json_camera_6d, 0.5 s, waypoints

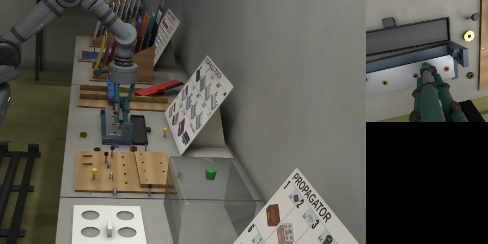R -230 -17 1885, -11 93 35, 63 34 -69, 26. Base. Camera 742, 12 -93 -35
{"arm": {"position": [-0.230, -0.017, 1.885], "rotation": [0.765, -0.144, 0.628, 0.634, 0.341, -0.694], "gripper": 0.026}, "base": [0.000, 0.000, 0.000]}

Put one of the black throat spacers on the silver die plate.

{"arm": {"position": [-0.231, -0.007, 1.887], "rotation": [0.770, -0.141, 0.622, 0.627, 0.342, -0.699], "gripper": 0.021}, "base": [0.000, 0.000, 0.000]}
